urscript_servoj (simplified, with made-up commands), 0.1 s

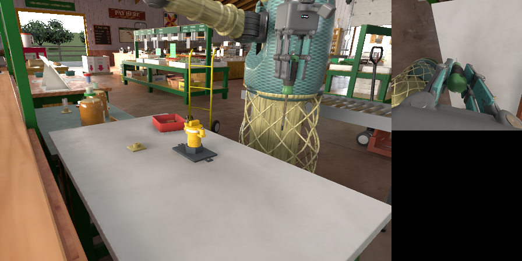R joints 103 39 83 104 -81 -89 40, 733 -109 280, 1 0 -100, 40 -91 0, 28. Torso joints 698. Camera 1372 -220 331, -93 -17 -32, -19 98 2
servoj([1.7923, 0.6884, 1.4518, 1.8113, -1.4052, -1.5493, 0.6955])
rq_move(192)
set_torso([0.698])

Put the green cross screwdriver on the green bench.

servoj([1.7928, 0.6957, 1.4526, 1.8158, -1.4049, -1.5466, 0.6933])
rq_move(221)
